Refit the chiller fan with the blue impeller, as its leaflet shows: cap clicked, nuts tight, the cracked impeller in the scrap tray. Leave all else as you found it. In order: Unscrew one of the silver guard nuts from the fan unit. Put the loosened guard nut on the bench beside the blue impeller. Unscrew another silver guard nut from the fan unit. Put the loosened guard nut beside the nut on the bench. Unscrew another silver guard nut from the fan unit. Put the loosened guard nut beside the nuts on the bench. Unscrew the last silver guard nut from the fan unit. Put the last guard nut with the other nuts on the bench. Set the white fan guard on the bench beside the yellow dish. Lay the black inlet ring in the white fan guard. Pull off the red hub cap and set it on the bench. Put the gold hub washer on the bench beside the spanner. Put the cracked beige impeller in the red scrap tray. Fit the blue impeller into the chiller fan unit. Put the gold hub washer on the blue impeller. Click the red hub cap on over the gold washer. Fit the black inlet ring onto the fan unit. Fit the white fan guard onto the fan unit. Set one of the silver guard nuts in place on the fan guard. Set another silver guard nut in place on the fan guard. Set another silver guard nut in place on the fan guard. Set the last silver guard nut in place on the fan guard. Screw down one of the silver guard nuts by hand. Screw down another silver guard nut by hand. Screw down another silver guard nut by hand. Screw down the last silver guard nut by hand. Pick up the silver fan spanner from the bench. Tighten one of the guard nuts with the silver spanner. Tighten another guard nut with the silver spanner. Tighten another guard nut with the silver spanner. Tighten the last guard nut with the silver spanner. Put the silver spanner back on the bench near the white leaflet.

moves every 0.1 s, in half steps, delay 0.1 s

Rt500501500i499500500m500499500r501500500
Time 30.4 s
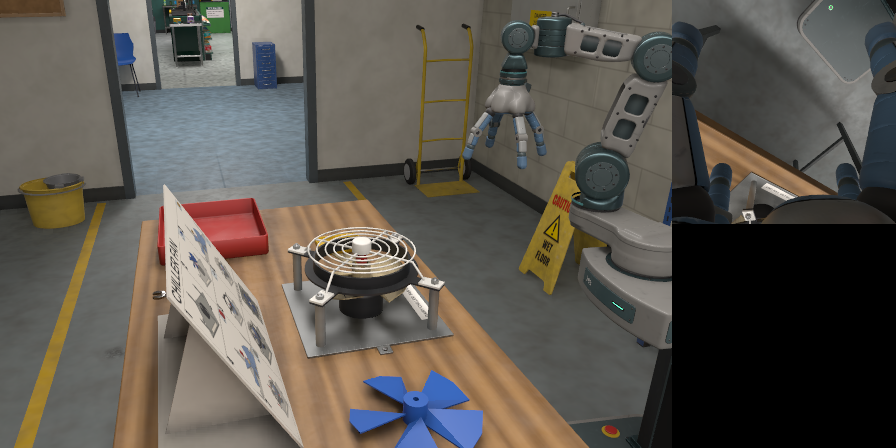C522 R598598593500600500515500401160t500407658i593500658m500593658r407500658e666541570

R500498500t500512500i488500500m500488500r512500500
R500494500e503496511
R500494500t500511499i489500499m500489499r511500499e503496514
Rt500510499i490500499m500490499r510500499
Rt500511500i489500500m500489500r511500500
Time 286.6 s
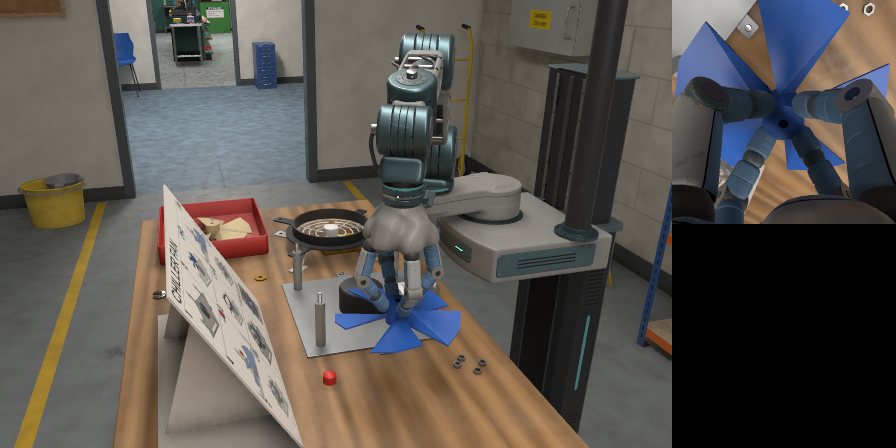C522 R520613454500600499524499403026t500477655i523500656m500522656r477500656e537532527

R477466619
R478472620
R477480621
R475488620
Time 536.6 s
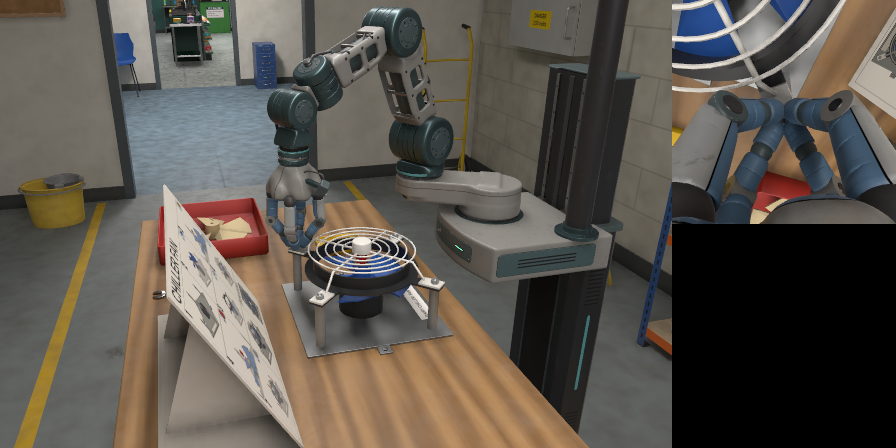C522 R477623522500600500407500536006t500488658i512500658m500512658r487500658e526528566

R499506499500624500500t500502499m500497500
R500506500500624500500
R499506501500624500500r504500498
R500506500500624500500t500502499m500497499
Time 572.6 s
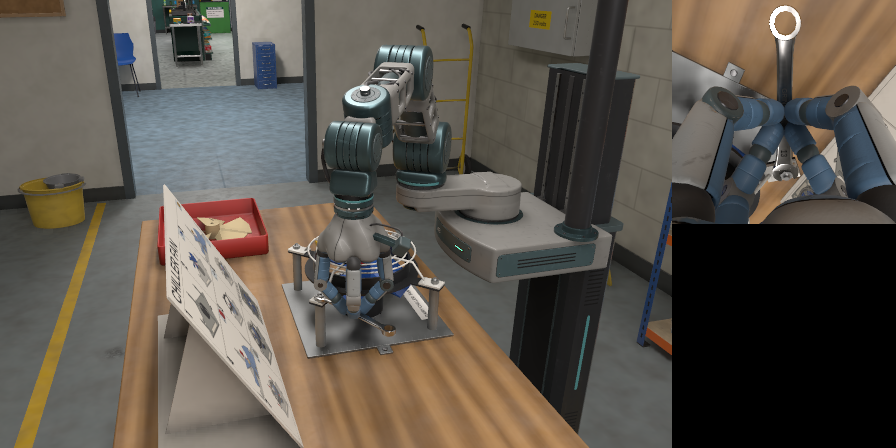C522 R504623457500600500400500507008t500487655i514500655m500514656r486500656e528542522

hold
hold
R476500487499532501500
R453500478499564501500
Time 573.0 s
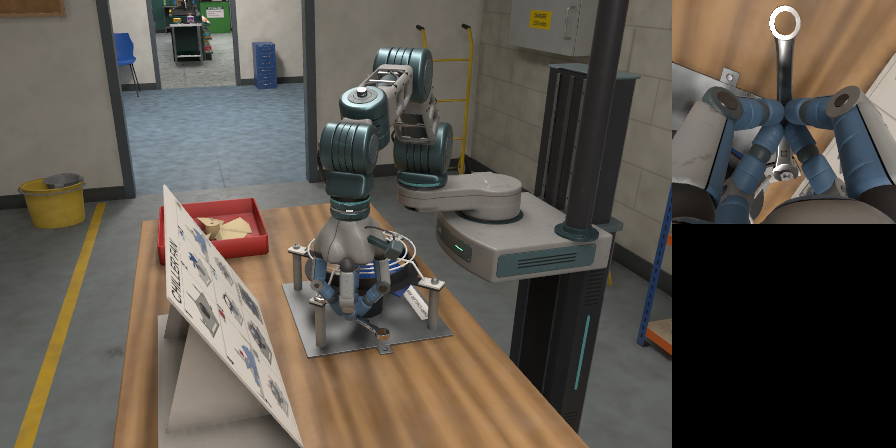C522 R503623456501600500401501514008t500487655i514500655m500514656r486500656e527543520

R439500478500578500500
R436500487499578501500
R434500495499578501500
R435500505499574501500
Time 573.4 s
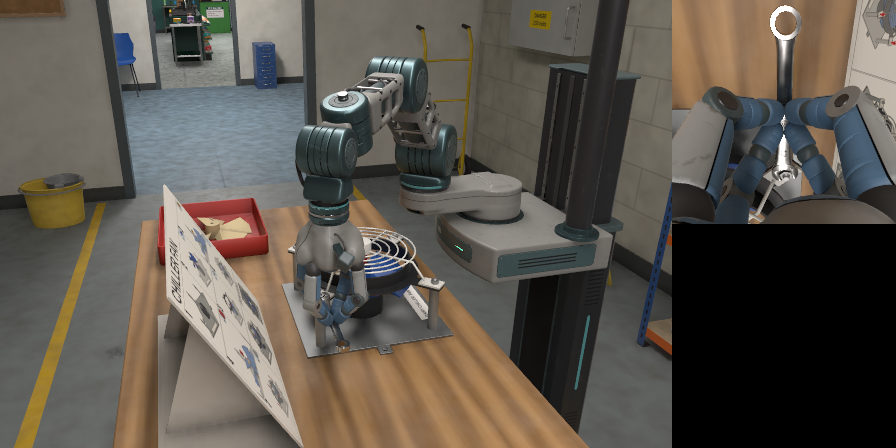C522 R493623452501600500423501564008t500487655i514500655m500514656r486500656e523547515

R450494510499548501500
hold
hold
R483496508500502503500
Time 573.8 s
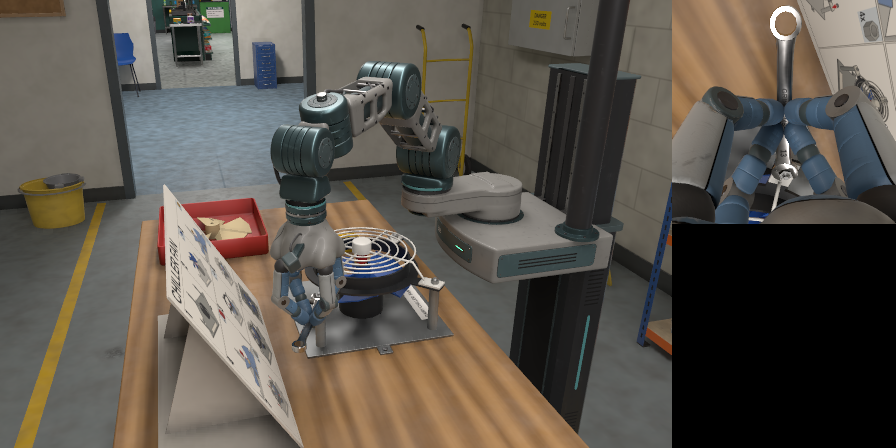C522 R487623452502600500443501582007t500487655i514500655m500514656r486500656e521548514

hold
hold
R496496504500494503500
R507496499500488503500
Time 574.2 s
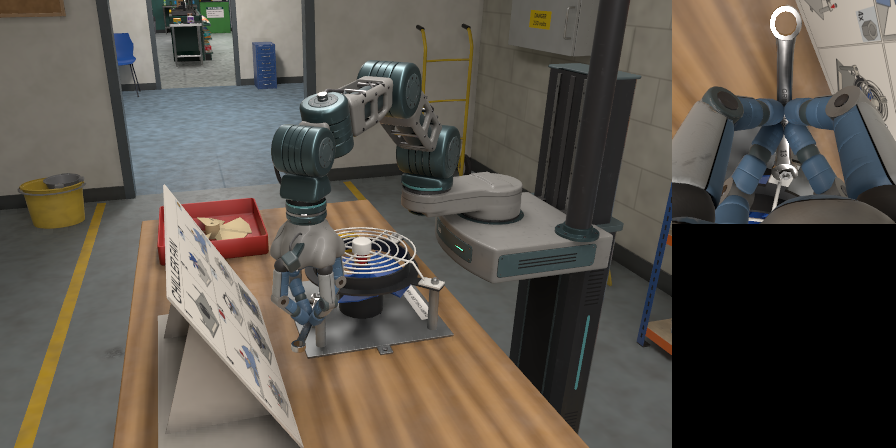C522 R487623452501600499443501582007t500487655i514500655m500514656r486500656e521547515

R511496494501484501500
R514502489501482501500
R517502480501480501500
R526494475500474500500e509512483
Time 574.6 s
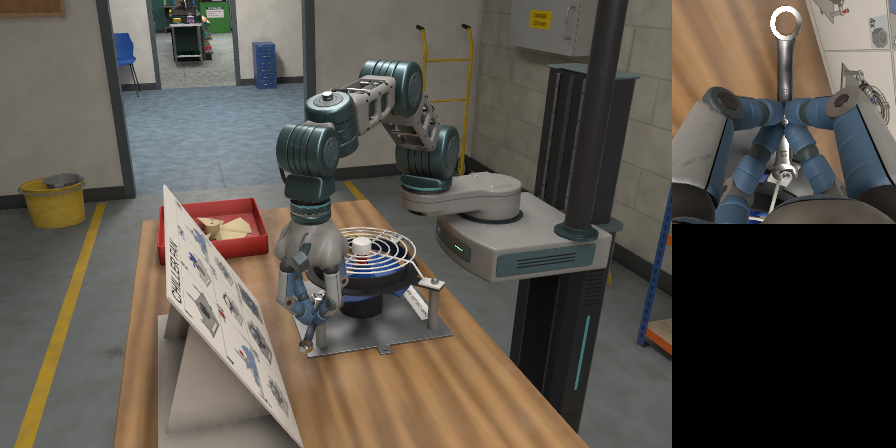C522 R489623451501600500437501577007t500487655i514500655m500514656r486500656e522547514

R547492482500450500500
R568496503500424500500
R573498523499412501500
R569498539499410501500
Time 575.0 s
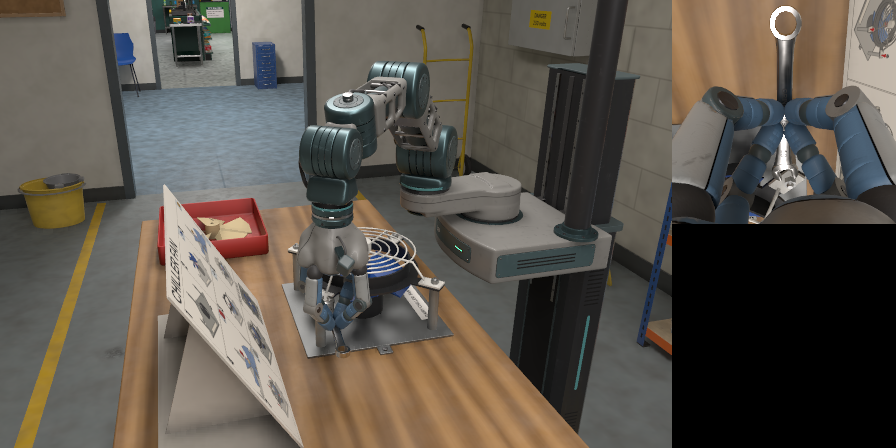C522 R498623448500600500414500550008t500487655i514500655m500514656r486500656e526547514

R558500553500410500500
R546504558501416499500
R527504541501446499500
R510500516501480499500
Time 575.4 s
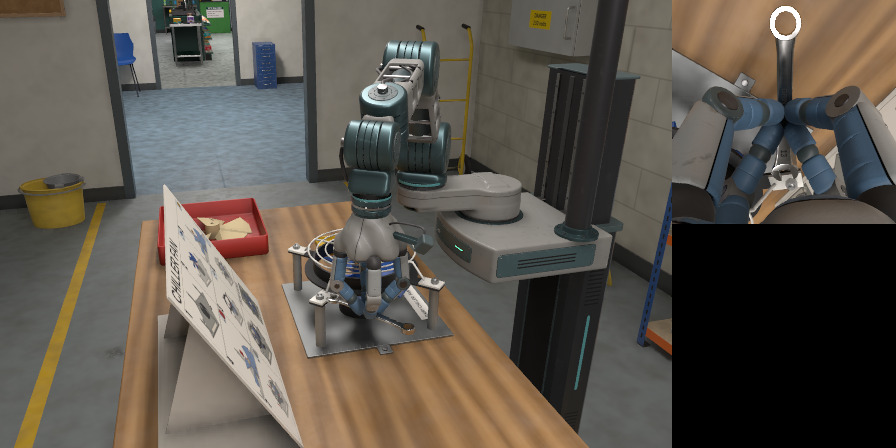C522 R512623459500600499402500482007t500487655i514500655m500514656r486500656e533539527

hold
R499500499
hold
hold
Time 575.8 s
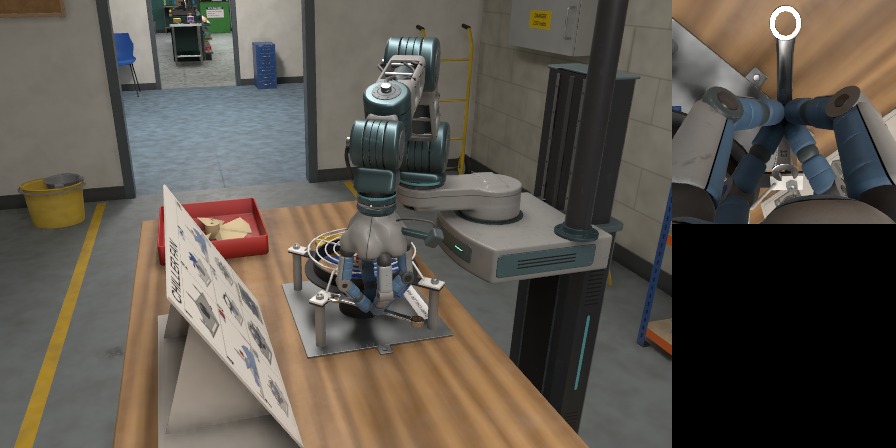C522 R513623460500600500402500478007t500487655i514500655m500514656r486500656e533539527

R493498496500506500500
R486498494500510500500
R486498497500508500500
R487500501
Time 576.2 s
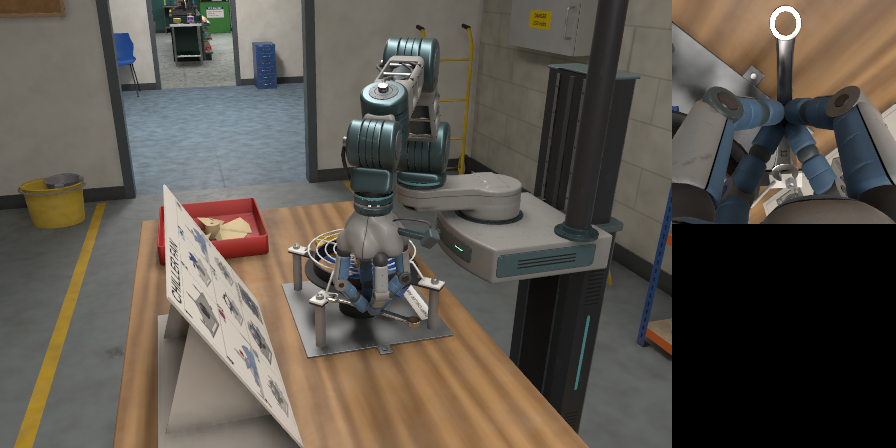C522 R511623459500600500401500483007t500487655i514500655m500514656r486500656e532539526

R487500504
R484500507
R483500503500506500500
R482500498500512500500
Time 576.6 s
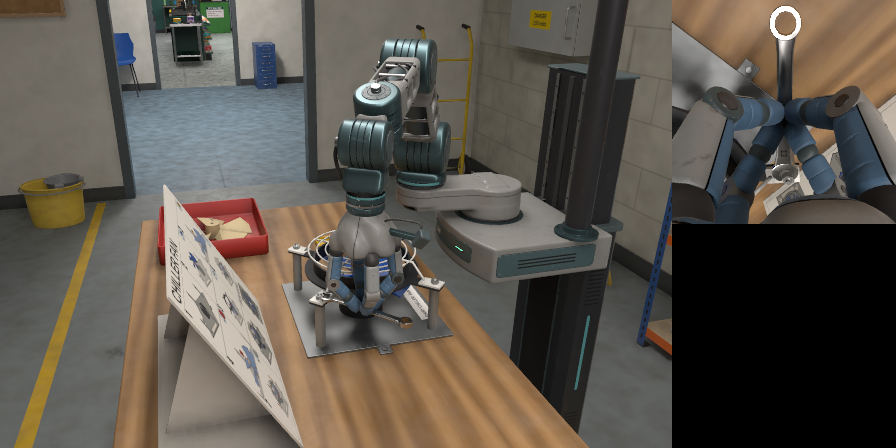C522 R508623460500600500401500484008t500487655i514500655m500514656r486500656e530540526

R484500493500514500500
R486500489500514500500
R490500490
R492500491499504501500
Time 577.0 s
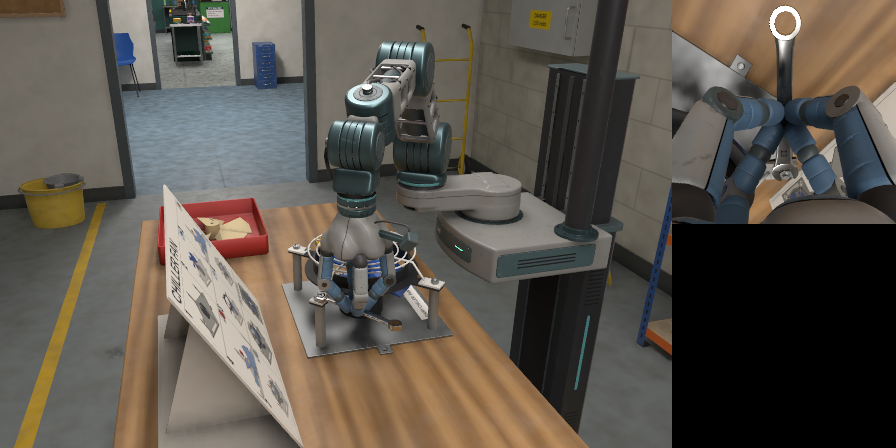C522 R505623459501600501400501492008t500487655i514500655m500514656r486500656e529541524

hold
hold
R492498491
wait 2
R489498491496504501500
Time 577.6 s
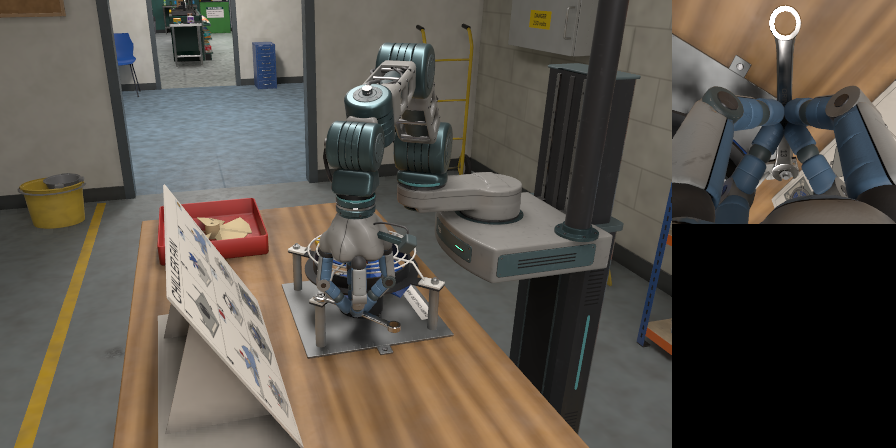C522 R505623459501600501400501494008t500487655i514500655m500514656r486500656e529541523

R487498490496506501500
R486500489497508503500
R485500487497510503500
R485498487496510501500
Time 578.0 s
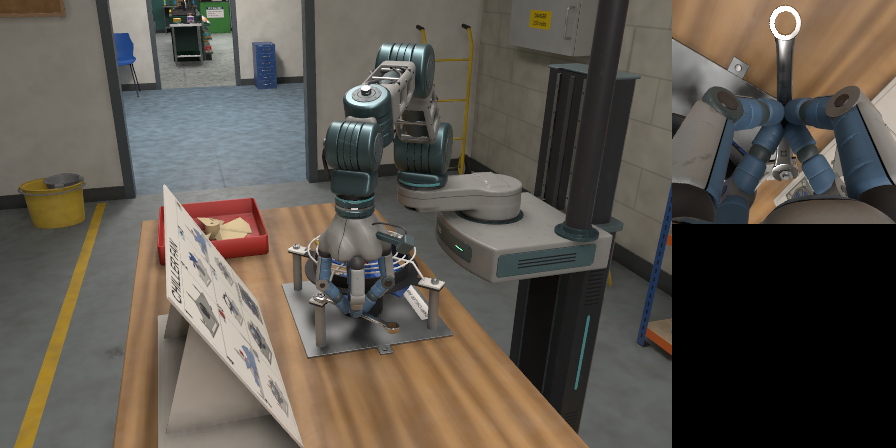C522 R505623458500600501400500497007t500487655i514500655m500514656r486500656e529541522

R485498487496510501500
R485498487496510501500e493510499
R485500487497510503500
R483500489497510503500
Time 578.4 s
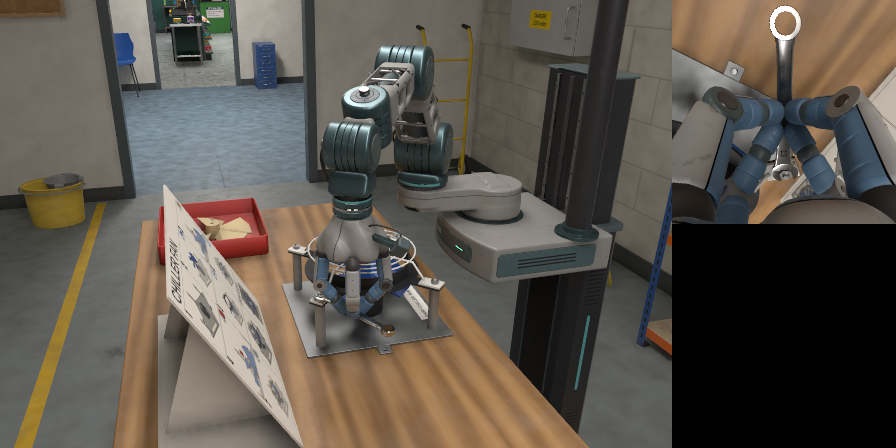C522 R504623457501600501400501504007t500487655i514500655m500514656r486500656e528542522

R482498487496510501500
R482498487496510501500
R483498489496508501500
R483500489497508503500
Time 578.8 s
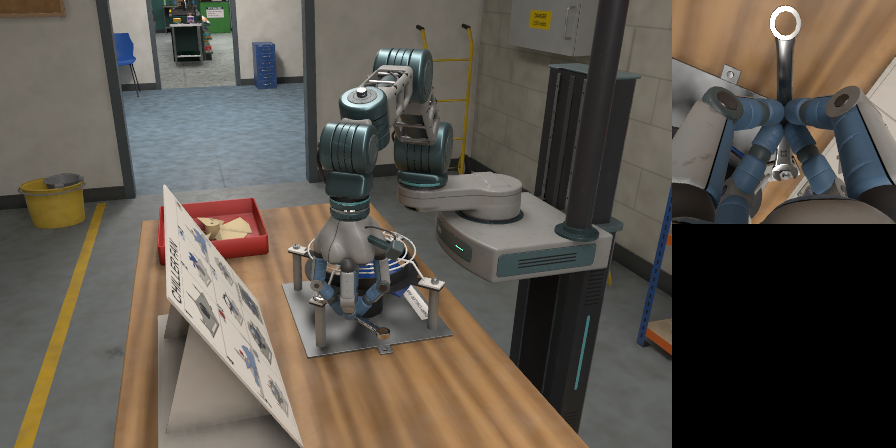C522 R503623456501600501401501511007t500487655i514500655m500514656r486500656e527543521

R480500489497510503500
R480498489496510501500
R480498489496510501500
R480498489497510503500
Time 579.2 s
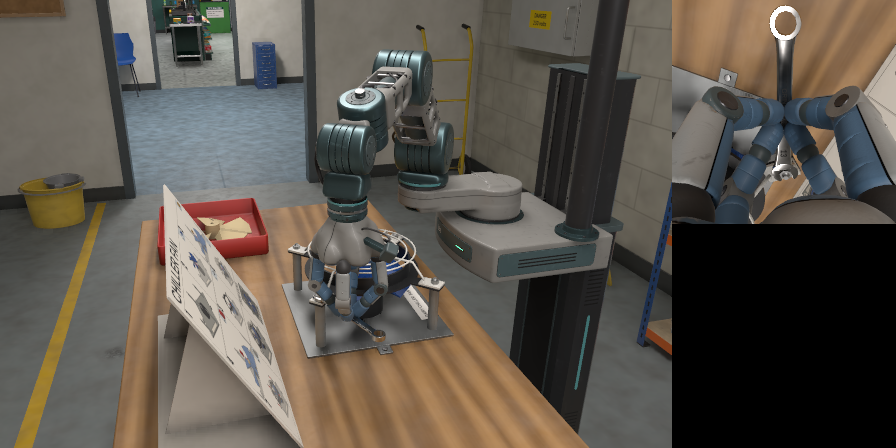C522 R502623456501600501401501517007t500487655i514500655m500514656r486500656e527544520

R480498489497510503500
R479498490496508501500
R479498490496510501500
R479498490497510503500
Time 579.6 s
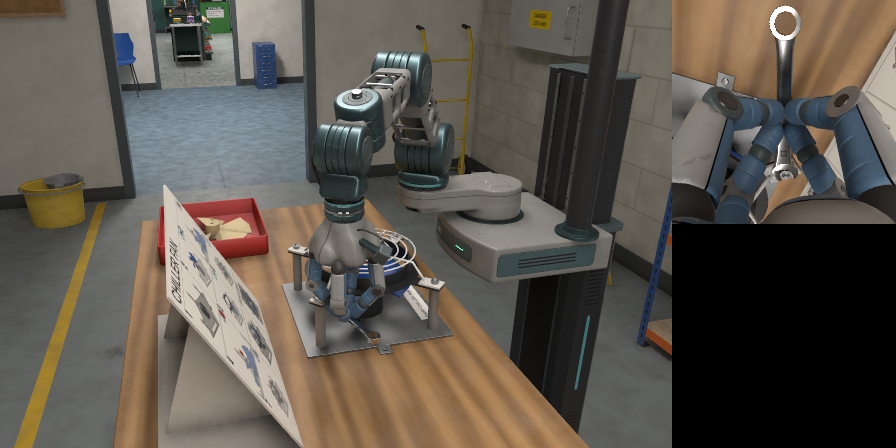C522 R501623455501600501403501523007t500487655i514500655m500514656r486500656e526544519

R479498490496510504500
R477498491496510504500
R477498491497510503500
R476500490497510503500
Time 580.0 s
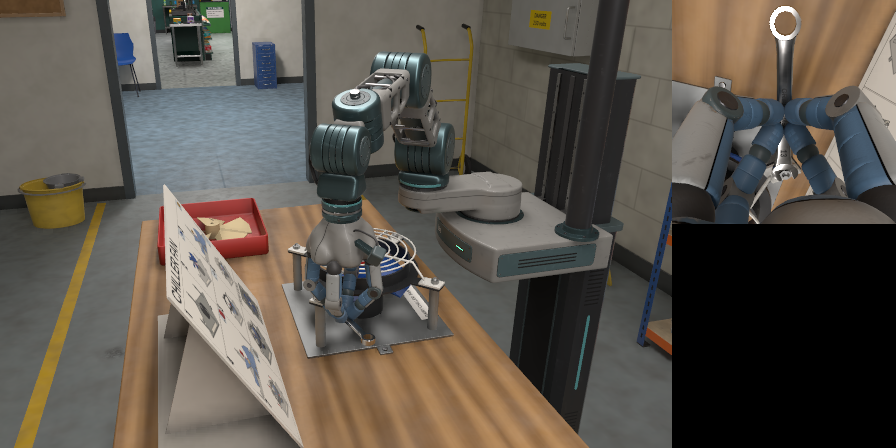C522 R500623454501600501404500529007t500487655i514500655m500514656r486500656e526545518

R476498490496510501500
R476498493496510501500
R475498491497510503500
R475498491496510504500
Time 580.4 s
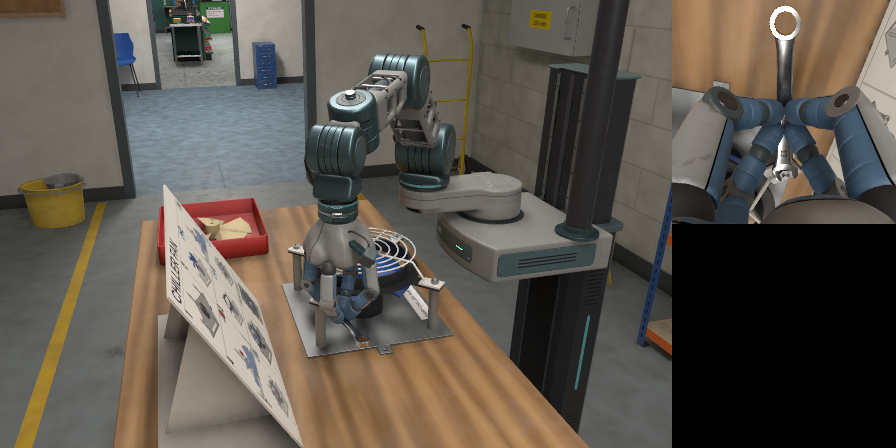C522 R499623454502600501406501535007t500487655i514500655m500513656r486500656e525545517

R476498493496510504500
R475498491497510503500
R473498493497510503500
R473498493497510503500
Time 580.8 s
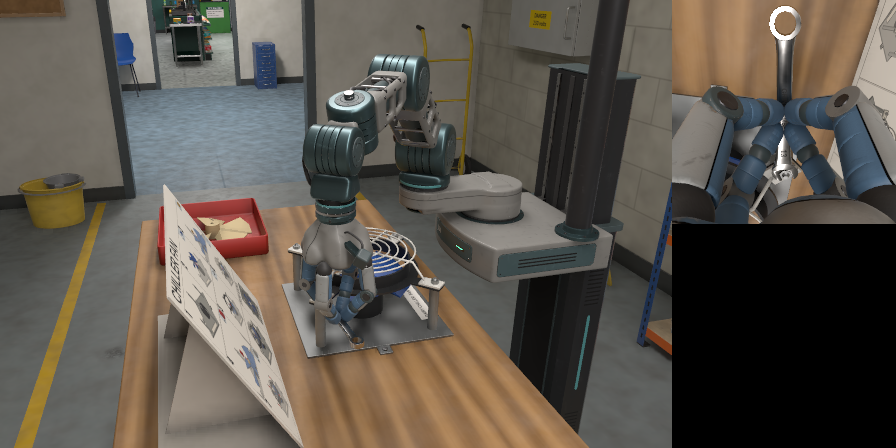C522 R497623453502600502409501541007t500487655i514500655m500513655r486500656e525546517

R475498494496510504500
R472498494496512504500
R472498494497512503500
R472498494497510503500
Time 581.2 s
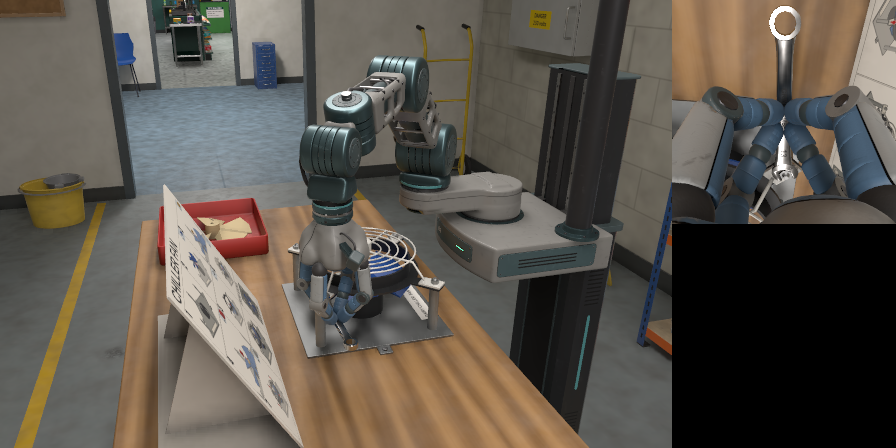C522 R496623453501600501412501547008t500487655i514500655m500513656r486500656e524546516

R470498496497512503500
R470498496496512504500
R470498496496510504500
R470498496497510503500
